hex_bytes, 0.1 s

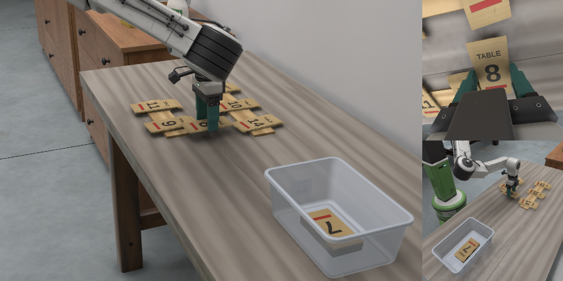R -9 656 1467, 0 100 0, 39 0 -92, 66. Base. Camera 1498, 0 44 90, 100 0 0

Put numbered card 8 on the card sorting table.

7CC82980080080080052A800800800
